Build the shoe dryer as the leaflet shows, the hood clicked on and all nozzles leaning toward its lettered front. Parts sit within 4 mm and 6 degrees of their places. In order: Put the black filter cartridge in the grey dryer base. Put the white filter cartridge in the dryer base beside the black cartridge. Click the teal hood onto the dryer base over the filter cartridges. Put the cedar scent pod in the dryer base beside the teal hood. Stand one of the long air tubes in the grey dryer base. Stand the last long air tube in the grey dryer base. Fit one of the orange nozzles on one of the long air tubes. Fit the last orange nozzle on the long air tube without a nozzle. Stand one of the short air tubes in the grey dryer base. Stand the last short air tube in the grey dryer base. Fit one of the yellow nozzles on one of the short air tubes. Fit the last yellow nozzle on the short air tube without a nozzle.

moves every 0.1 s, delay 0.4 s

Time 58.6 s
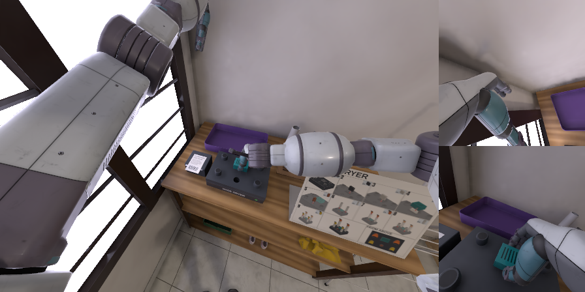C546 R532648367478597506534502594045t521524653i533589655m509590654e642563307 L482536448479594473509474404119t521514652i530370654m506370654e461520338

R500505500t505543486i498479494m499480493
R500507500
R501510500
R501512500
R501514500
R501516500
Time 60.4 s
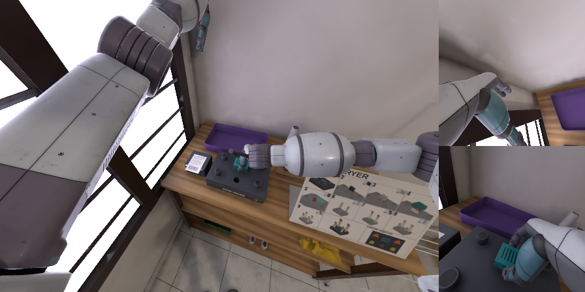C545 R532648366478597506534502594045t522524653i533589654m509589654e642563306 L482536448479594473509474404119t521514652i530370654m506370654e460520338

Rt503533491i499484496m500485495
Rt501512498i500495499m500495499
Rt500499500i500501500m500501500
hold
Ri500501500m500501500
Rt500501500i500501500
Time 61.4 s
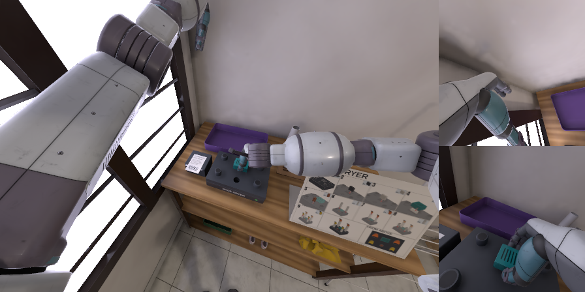C546 R532647367478597506534502594050t521521653i533591654m509591654e642562307 L482535448479594473509474404119t521514652i530370654m506370654e460519338

Rt500497500i500504500m500504500
hold
R500499499t500501500
R500488500
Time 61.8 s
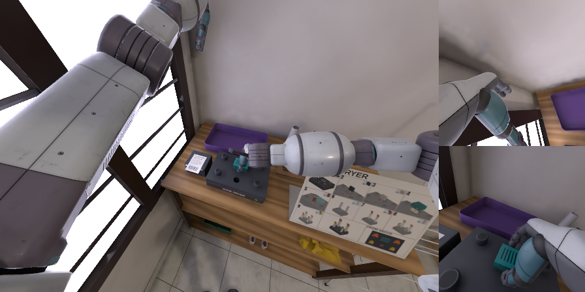C546 R532647367478597506534502594065t521514653i533600654m509600654e642562307 L482536448479594473509474404119t521514652i530370654m506370654e460519338

R503476500
R517475498e516483487
R531482495500499500500e526482475
R532490496501492500500e529485469
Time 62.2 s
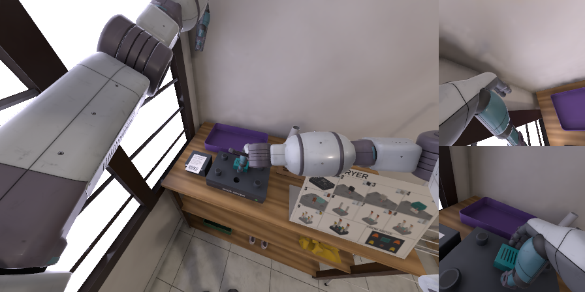C546 R532647366478597506534502594068t521513653i533602654m509602654e642562307 L482536448479594473509474404119t521514652i530370654m506370654e460520338

R526495497501485499500e526487469
R523497498501482499500e524488469
R522498498502482499500e522487468
R523500497502482499500
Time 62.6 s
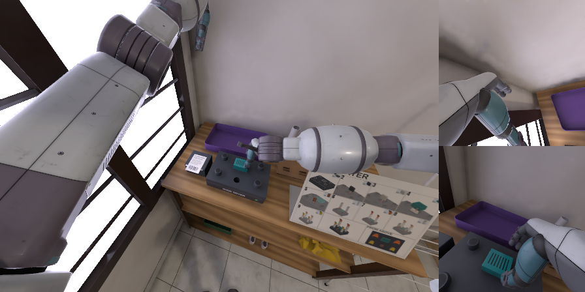C546 R541637366478597506532501595068t521514653i533602654m509602654e649556301 L481536448479594473509474404119t521514652i530370654m506370654e461519338

R524497498502481500500
R526500496501481500500
R528500496501482500500
R528499497501482499500
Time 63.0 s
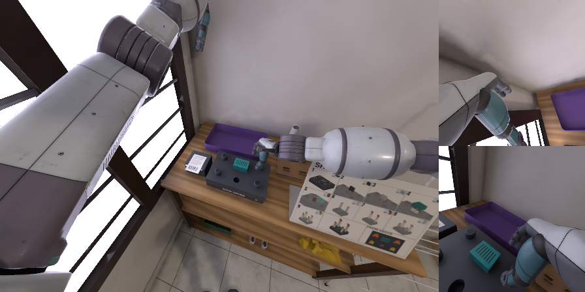C546 R550636364479598503506498600068t521514653i533602654m509602654e659551287 L481536448479594473509474404119t521514652i530370654m506370654e460520338

R528500497501481499500
R529500497502481499500
R530500496502482500500e507488482
R529501496501484500500e505489486
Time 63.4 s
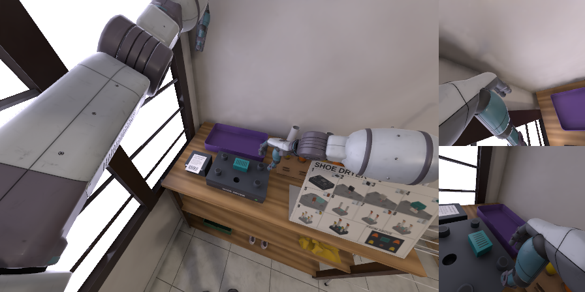C545 R562636363480598499478496597068t521514653i533602654m509602654e666546274 L482536448479594473509474404119t521514652i530370654m506370654e460520339

R527501497501485499500
R527502497501484499500
R527503496501484499500
R528503495501483499500
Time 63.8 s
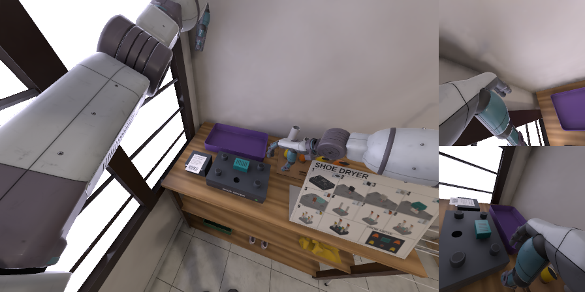C545 R574635361482598497452494587068t521514653i533602654m509602654e671541264 L482536448479594473509474404119t521514652i530370654m506370654e460519338

R530502495502482498500
R532503495502482498500
R532504495501481499500
R532504494501481499500
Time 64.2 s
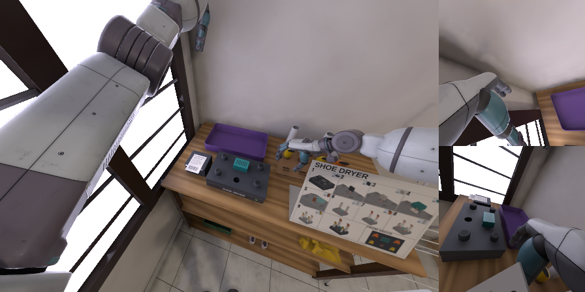C545 R587636359484599495433493574068t521514653i533602654m509602654e672540259 L482536448479594473509474404119t521514652i530370654m506370654e460520338

R532504494501481499500
R532505494501481498500
R531505495501481498500
R531505495501481498500
